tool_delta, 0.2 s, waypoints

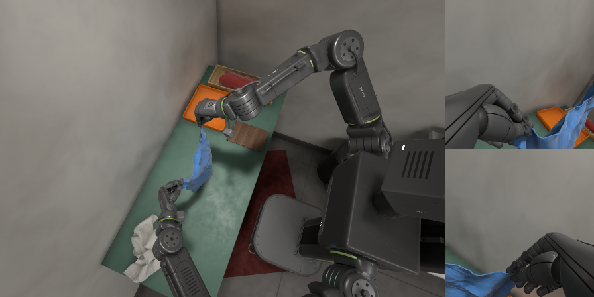R -72 641 366, -22 98 3, -91 -21 37, 0, tips 13 41 104, 22 43 106, 2 38 105, -11 38 102, -24 40 91. L -143 716 182, 48 49 73, 83 1 -56, 0, tips 14 -37 105, 21 -40 105, 7 -41 107, -11 -39 102, -23 -40 92. Base. Camera 1783, 0 92 39, 100 1 0

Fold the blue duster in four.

R492475503502500491500t503522490i494486494m502494497r500500500l500500500 L515523498498469506500t501478490i495510496m497508495r500500500l500499500 B500500500
